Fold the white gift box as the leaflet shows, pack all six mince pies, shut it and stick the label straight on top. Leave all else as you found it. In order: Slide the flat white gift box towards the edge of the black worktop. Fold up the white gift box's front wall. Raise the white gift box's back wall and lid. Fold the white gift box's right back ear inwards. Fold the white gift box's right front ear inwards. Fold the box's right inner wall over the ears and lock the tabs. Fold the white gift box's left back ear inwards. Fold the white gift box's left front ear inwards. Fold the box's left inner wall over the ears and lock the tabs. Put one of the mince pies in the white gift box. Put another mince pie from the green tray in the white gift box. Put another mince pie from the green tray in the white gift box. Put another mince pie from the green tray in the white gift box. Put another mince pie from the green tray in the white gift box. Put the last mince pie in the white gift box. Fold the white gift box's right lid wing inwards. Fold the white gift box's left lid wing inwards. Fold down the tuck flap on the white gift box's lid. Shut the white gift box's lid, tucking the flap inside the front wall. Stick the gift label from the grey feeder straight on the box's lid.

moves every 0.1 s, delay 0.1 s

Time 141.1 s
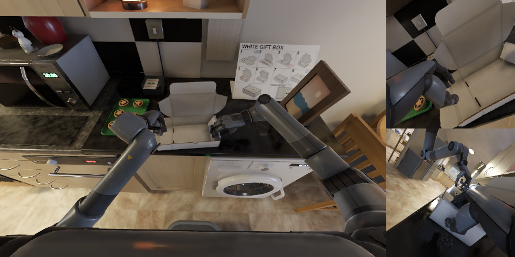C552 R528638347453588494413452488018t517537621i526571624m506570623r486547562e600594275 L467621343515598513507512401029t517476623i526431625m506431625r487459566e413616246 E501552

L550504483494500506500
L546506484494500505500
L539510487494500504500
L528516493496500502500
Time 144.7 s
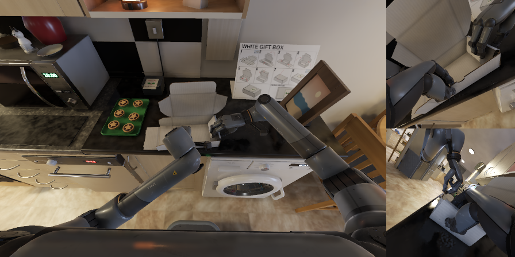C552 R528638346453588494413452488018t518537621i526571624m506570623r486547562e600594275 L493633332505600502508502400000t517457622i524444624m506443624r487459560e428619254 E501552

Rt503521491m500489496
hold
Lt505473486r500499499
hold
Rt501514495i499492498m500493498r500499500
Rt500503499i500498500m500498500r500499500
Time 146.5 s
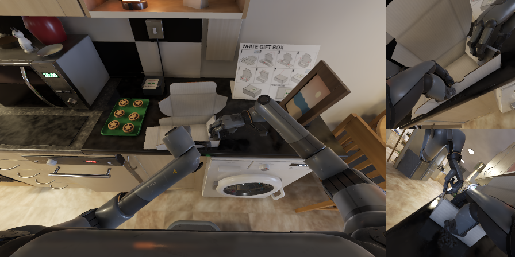C552 R527638347452588494413452489031t517530621i526578625m506577623r486548563e600595275 L493633333505600502508502400000t516457622i524444624m506444623r486457557e428619255 E501552

R498520500m500499500
R498520500r500498499
Rt500501500
hold
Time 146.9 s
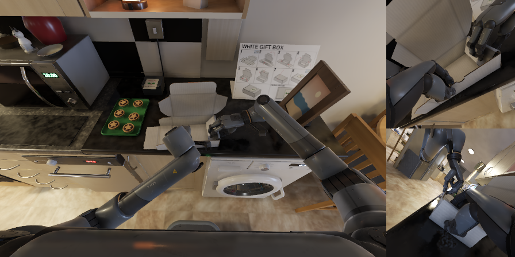C552 R527638347452588494413452489030t517530621i526577625m506576623r486547562e600595275 L493633333505600502508502400000t516457622i524444624m506444623r486457557e428619255 E501552

hold
R499521500i500499499r500499500
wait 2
L500503505498500500500
R498521500 L500505506496500500500
Rt500502500 L500507507494501500500
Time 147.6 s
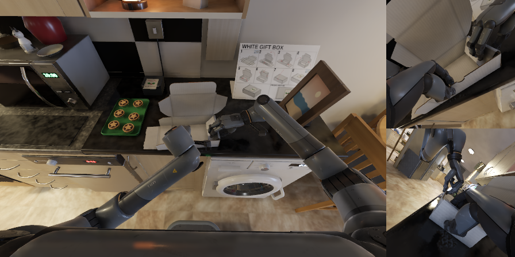C552 R526638347452588495413452489030t517530622i526577624m506576623r486547562e600595275 L493633333505600501508501400000t516457622i524444624m506444623r486457557e428619255 E501552

Rr500499501 L499508507492501500500
R499521500 L500508507492501500500
Ri500500501 L500509507
Rt501502500r500500501
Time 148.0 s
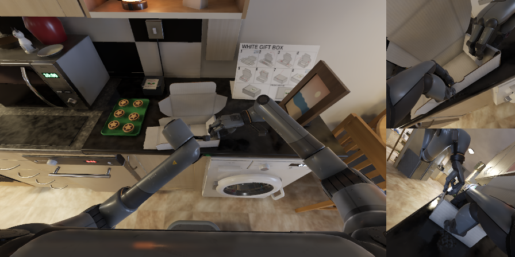C552 R526638347452588495413452489029t517531622i526577624m506576623r486547562e599595275 L493633334505600493506492400000t516458622i524444623m506444623r486457557e430619258 E501552

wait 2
Rt500501499
R498520500t500500501i500497500m500499501r501493504
R498519500t501511497i499491499m500493499r501494503
Rt502522492i499485497m500487497r500496502
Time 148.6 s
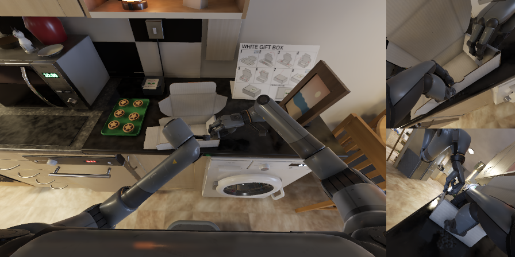C552 R527638347452588495413452489029t517531622i526577625m506576624r486546562e599595275 L493633334506600493506492400000t516458622i524445623m506444623r486457557e430619258 E501552

R498519500t503525490i499485497m500487497r500499499
R498518500t503526489i499487497m500489497r500500498 L500509504
Rt503526490i499490498m500492498r500500499
R497517500t503527489i499491498
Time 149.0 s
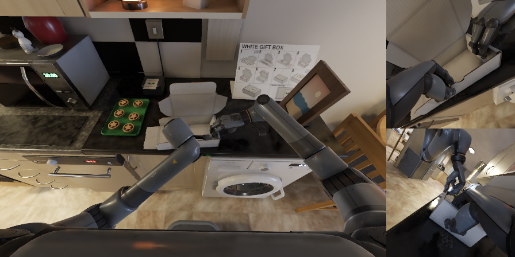C552 R527638347453588494412453489014t517535621i525565623m506564622r486546562e600594275 L493633334505600493506492401000t516458622i524444623m506444623r486457557e430619258 E501552

Rt503525490i499492498r500499499
Rt503521492i500494498m500496499 L500508503
Rt502517494i500496499m500498500
Rt502514495i500497499m500499500
Rt501512497i500498500m500499500
Rt501510497i500499500m500501500
R496517500t501509497i500499500
Ri500500499m500501500 Lt506473486
R497516500496501498500t501507499i500501500m500502501
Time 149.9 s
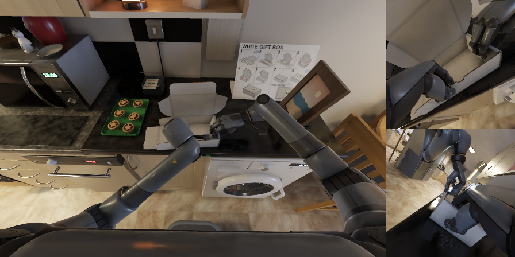C552 R527638346454588494412453489015t517534622i525566624m506566623r486547562e599594275 L493633334505600492506492401000t516458622i524444624m506444623r486457557e430619258 E501552

R496514502501502494500t501503500i500503501m500503501r500498500
R496512504507504489500i500502501r500497500
R495510505510505487500r500496501
R496508506510505487500t499503499r500496501
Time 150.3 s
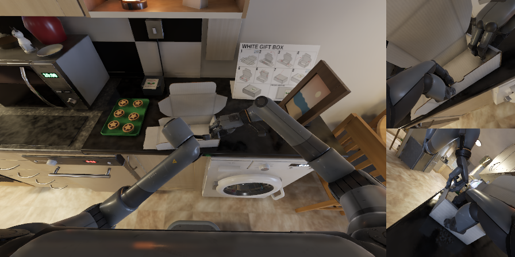C552 R527638347463593505407464488018t518534623i525568624m506569624r486546561e602593273 L493633334505600492506492401000t517458622i524444624m506444623r486457557e430619258 E501552

R496507507510504488500t499504499i500499500m500499500r500497500
R497506506505502493500
Rt500505499i500497499r500499499
R499505504t500507498m500498499r500499499
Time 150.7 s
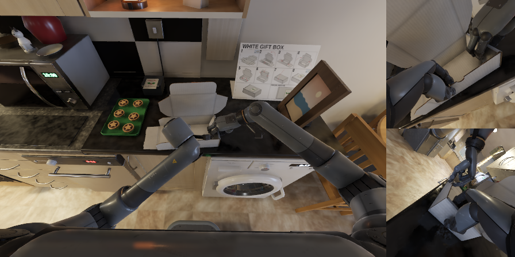C552 R527639348476595518403478489018t518534623i526569625m506568624r487542561e606591270 L493633334506600492506492401000t517458622i524444624m506444623r486457557e430619257 E501552

R500502503500500500500t500508498i500497499r500500498
Rt500509497i500497499m500498499
Rm500498500r500501498
Rr500500498
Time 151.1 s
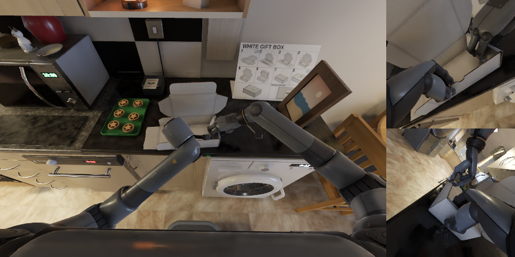C552 R527639348477595519403478489016t518535623i525568624m506567623r487543559e606591269 L493633334506600492506492401000t517458622i524444623m506444623r486457557e430619257 E501552

Ri500497500r500500498
hold
R498502503501501499500i500498500
R497501505506502496500t500507498
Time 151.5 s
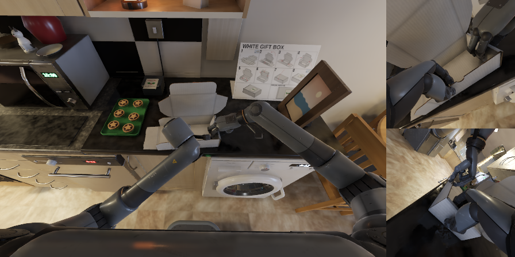C552 R527639348477595519403479489015t518535622i525567624m506566623r486543557e606591269 L493633334506600492506492401000t517458622i524444623m506444623r486457557e430619257 E501552

R496501506510503493500t499506499i500499500m500501500
R495500506512504491500m500500501 Lt506474487i499514494m500511495
R495499505512504491500t500511497i500496499m500497499r500500501
R496499505510503493500t502518493i499492498m500492497
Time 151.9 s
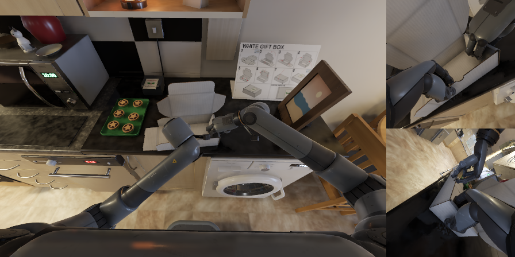C552 R526639350489594533401491492015t517536623i525567624m506567624r486543557e607590268 L493633334506600492506492401000t517457622i524444624m506444623r486457557e430619257 E501552

R497498504508502495500t502519493r500499501
R497498503505501497500t502520492i499491498m500492497
Rt503520492m500492497 L500507499
R498498502t503521491i499492498m500491497
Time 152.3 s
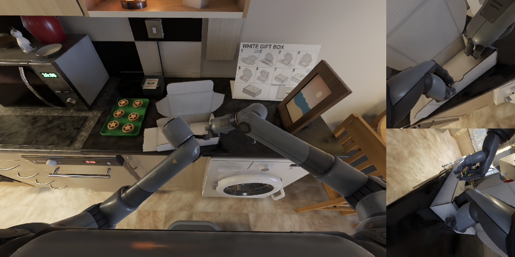C552 R526639351496591542400499494008t517539622i525563623m506564623r487542558e607591267 L493633334506600492507492401000t517458622i524444624m506445623r486457557e430619257 E501552

R498498502501500502500t503522490
R498498501501500503500t503522490i499493498m500491497
R499498500501500504500t504523490i499493498
R499497501500500505500t504524489i499492497m500490496r500501499
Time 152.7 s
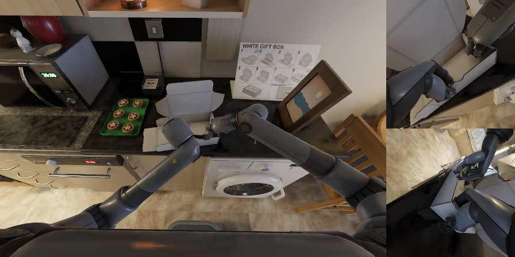C552 R526639351495590542400497494004t517541622i525561623m506563623r487542558e608591266 L493633334505600492507492401000t517458622i524444624m506445623r486457557e430619256 E501552

R499497501500500505500t504525488i499491497m500489495
R499497501500500505500t505526488i499490497m500488495
R499497501500500504500t505526487m500487495
R499497501500500503500
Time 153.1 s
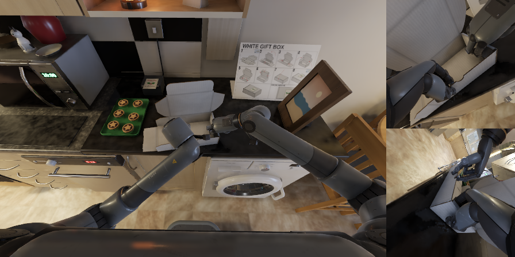C552 R526638351488590542401490493004t517541622i525561624m506563623r486543557e608591264 L493633334506600492506492401000t518458622i524444624m506445623r486457557e430619256 E501552

R499498501500500503500
hold
hold
hold
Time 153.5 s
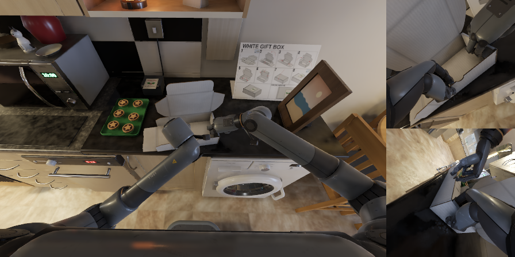C552 R526638351486590542401488493004t517541622i525561624m506563624r486543557e609591264 L493633334506600492506492401000t518458622i524444624m506445623r486457557e430619256 E501552

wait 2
R499499501499500500500
R499501502496498499500
R499504502494497498500 Lt504474487i499515494
R499505502493496498500
R499507501492495497500
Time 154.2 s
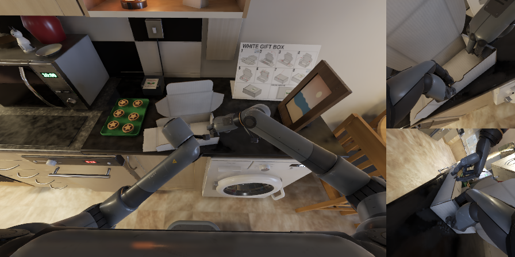C552 R526639352487592538401490491004t517542622i525561624m506563624r486543557e608590267 L493633334506600492506492401000t517458622i524444624m506445623r486457557e430619256 E501552

R499510500491495497500
R500513500492497497500
R500515499494499498500
R500517499t504527487i499488496m500489495
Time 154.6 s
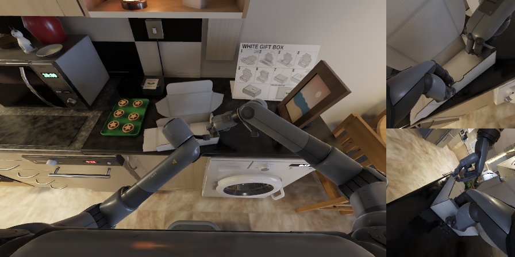C552 R526639352488595529401492485004t517541622i525561624m506562623r486543556e605589273 L493633334506600493506492401000t517458622i524443624m506445623r486457557e430619257 E501552

R501518498 L500508501
hold
R500519498495500499500 L500508501498500500500
hold
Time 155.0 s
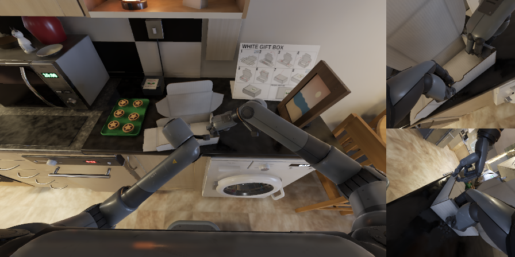C552 R526639353488595530401492485004t516541622i525561624m506562623r486543556e605589273 L493633334506600493506493400000t517458622i524443624m506445623r486457557e430619257 E501552

hold
hold
Rt502516494i500494498m500494498
R501518499t500501500i500499500m500499500r500500501
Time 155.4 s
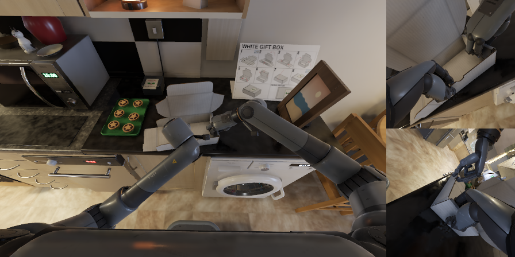C552 R526639353488595529401492485004t516541622i525561624m506561623r486543556e605589273 L493633334506600493507493400000t517458622i524443624m506445623r486457557e430619257 E501552

Rt500499500i500501500m500501500
R501518499t500499500i500502500m500502500
Rr500500501
Ri500501500m500501500r500500501
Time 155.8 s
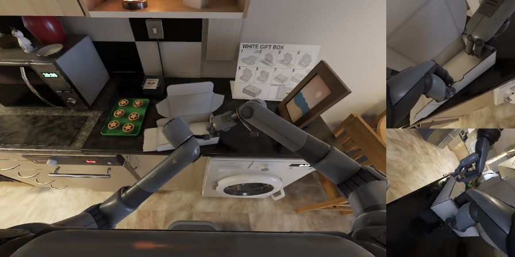C552 R526640353488595529402492485007t516538623i525562624m506562624r486543555e605589273 L493633334506600493507493400000t517457622i524443624m506445623r486457557e431619257 E501552

Rt501502499i500498500m500498500
Ri500497500m500497500
Rt501503499m500496500
hold
Rt501504499r500501502
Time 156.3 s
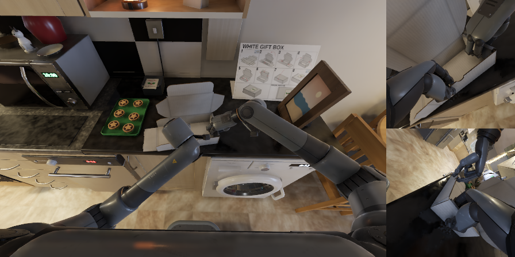C552 R526640352488595529402492485007t516537623i525561624m506561624r486543555e605589273 L493633334506600493507492401000t517458622i524443624m506445623r486457557e431619257 E501552

Lt503475488i499516493
Rt501505498m500498499r500501503
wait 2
R501510502494500497500t501503499i500500499m500499499
R501504506491499496500r500500503
R500498510490499497500
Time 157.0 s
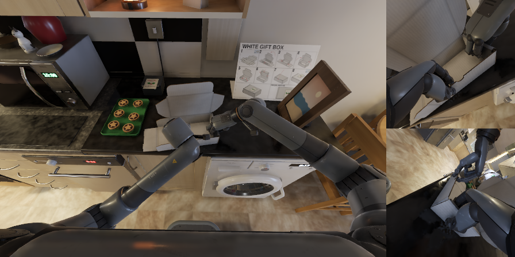C552 R526640352489596525401493484007t516537622i525561624m506561624r486544556e605589274 L493633334506600493507492401000t517458622i524444624m506445623r486457557e431619257 E501552

R500493511491500497500m500499499r500500502
R499491509493500497500i500500501r500500501
R499492506496500498500t500503499i500499500r500500498
R500495504i500499500 L500507499
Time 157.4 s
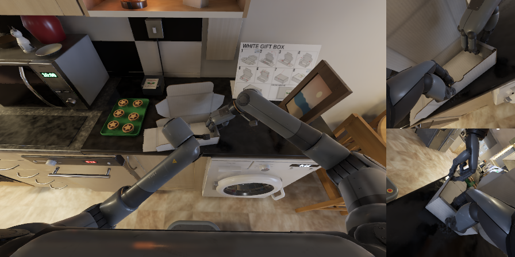C552 R525637355493599514401495484007t517538622i525562624m506561623r486544558e601586280 L493633334506600492507492401000t517458622i524444624m506445623r486457557e431619256 E501552

R500498502499500500500m500498499
hold
Rt501502500m500499500r501497510
Rt502512496i499493498m500494498r500497508
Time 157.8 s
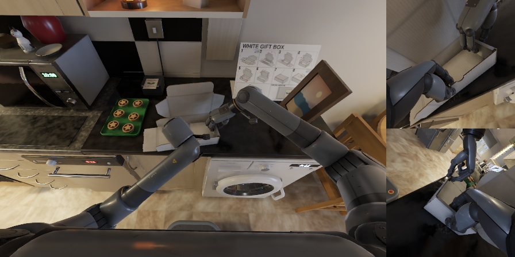C552 R525636355493599513401495484007t517538622i525562624m506562623r486543557e600586282 L493633334506600492507492401000t517458622i524444624m506445623r486457557e431619256 E501552

Rt503523490i499487496m500489496r500499504
Rt503526487i499486495m500487494r500500497
Rt504526487i499486494m500487494r500500497
Ri499486495r500500497
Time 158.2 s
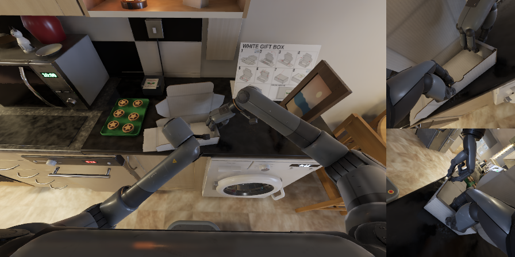C552 R525636355493599513401495484004t517540622i525560624m506560623r487541562e600586282 L493633334506600492507492401000t517458622i524444624m506445623r486457557e431619256 E501552

Rr500500497
hold
hold
R502501495500505500500r500501498 L499507499499506500500
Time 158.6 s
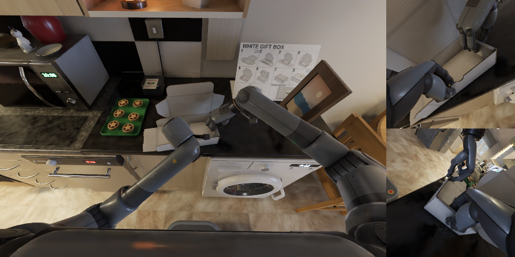C552 R525636355493599513401495484004t517540622i525560624m506560623r487541558e600586282 L493633334506600492507492401000t517458622i524444624m506445623r486457557e431619256 E501552

R503501489500511500500 L497507500499511500500
R504501486500513500500 L495507500499512501500t504474487m500509496
R504500486500511500500 L495507500499511501500
R502500492500507500500 L496507500499507500500
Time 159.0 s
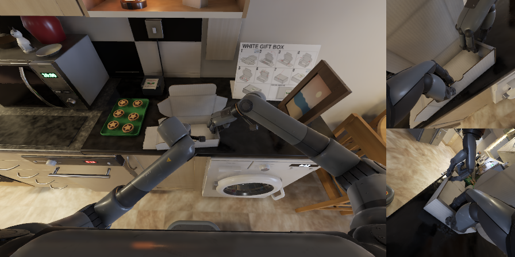C552 R527636351495599514400495499004t516540622i525560624m506561624r487542557e604586276 L492633334505600492492492401000t517458622i524444624m506446623r486457557e427618257 E501552

L496507501499503500500
hold
hold
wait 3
R499500502
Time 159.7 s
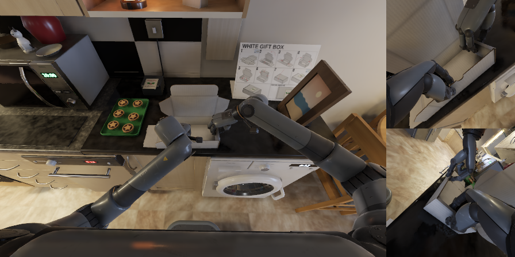C552 R527636349495599514400495503004t516540622i525560624m506561624r487542557e606587273 L491633334505600491488492401000t517458622i524444624m506446623r486457557e425618256 E501552

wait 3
R500501501
R500504501
R500507501
R500510501
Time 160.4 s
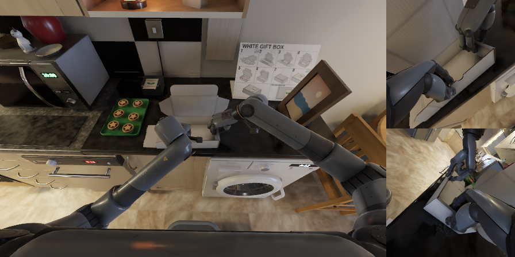C552 R527636349495599514400495503004t516540622i525560624m506561624r487542557e606587273 L491633334505600491488492401000t517458622i524444624m506446623r486457557e425618256 E501552

R500512501
R500514501
Lt502475488i499517493
R500514501
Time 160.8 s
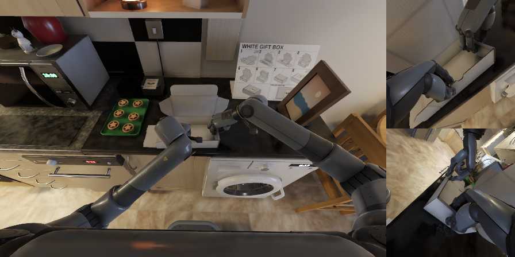C552 R527637350495599516400494503003t516540622i525559624m506560623r487542557e606587274 L491633334505600492488492401000t517458622i524443624m506445623r486457557e425618257 E501552

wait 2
R500515501 L498505502t501487495i499509497m500504498
R500516501 L497503502498500501500t501500500i500501500m500501500
L497502502t500501500i500499500m500499500
L498501502t500501500i500499500m500499500
